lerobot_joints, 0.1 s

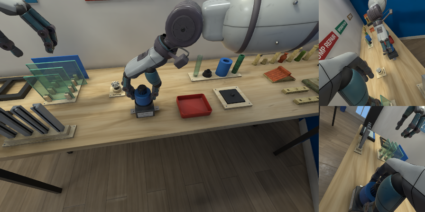R joints 140 35 -102 119 103 -44 -7, 579 86 941, 1 0 -100, 6 100 0, 49, tips 22 22 153, 31 93 154, 6 91 154. L joints 159 81 -105 107 123 -77 -38, 605 406 1086, 0 0 -100, -42 91 0, 61, tips 21 -17 153, 30 -99 155, 6 -99 154. Torso joints 320. Camera 246 4 1266, 65 4 -75, 7 -100 0
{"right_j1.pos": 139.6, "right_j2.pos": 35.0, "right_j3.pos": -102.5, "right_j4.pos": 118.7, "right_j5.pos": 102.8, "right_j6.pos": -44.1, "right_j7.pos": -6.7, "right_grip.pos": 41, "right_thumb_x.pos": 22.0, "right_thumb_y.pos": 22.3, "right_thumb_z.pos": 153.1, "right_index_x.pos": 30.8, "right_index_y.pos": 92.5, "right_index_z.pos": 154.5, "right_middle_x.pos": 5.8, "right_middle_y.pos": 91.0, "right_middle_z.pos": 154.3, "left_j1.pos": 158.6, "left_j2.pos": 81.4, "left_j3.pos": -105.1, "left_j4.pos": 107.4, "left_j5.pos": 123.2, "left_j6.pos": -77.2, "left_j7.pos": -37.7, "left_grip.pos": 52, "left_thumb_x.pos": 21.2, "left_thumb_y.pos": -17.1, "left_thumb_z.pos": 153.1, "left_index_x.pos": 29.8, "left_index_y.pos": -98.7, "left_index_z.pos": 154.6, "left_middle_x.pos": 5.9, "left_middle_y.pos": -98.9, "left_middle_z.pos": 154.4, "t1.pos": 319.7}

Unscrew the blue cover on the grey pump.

{"right_j1.pos": 133.4, "right_j2.pos": 33.7, "right_j3.pos": -95.9, "right_j4.pos": 112.7, "right_j5.pos": 115.4, "right_j6.pos": -53.4, "right_j7.pos": -32.2, "right_grip.pos": 29, "right_thumb_x.pos": 25.1, "right_thumb_y.pos": 65.4, "right_thumb_z.pos": 139.8, "right_index_x.pos": 29.4, "right_index_y.pos": 64.4, "right_index_z.pos": 147.1, "right_middle_x.pos": 6.6, "right_middle_y.pos": 74.9, "right_middle_z.pos": 149.1, "left_j1.pos": 158.6, "left_j2.pos": 81.3, "left_j3.pos": -105.1, "left_j4.pos": 107.3, "left_j5.pos": 123.2, "left_j6.pos": -77.2, "left_j7.pos": -37.7, "left_grip.pos": 52, "left_thumb_x.pos": 21.8, "left_thumb_y.pos": -16.3, "left_thumb_z.pos": 153.2, "left_index_x.pos": 29.7, "left_index_y.pos": -98.9, "left_index_z.pos": 154.6, "left_middle_x.pos": 6.0, "left_middle_y.pos": -99.1, "left_middle_z.pos": 154.5, "t1.pos": 319.9}
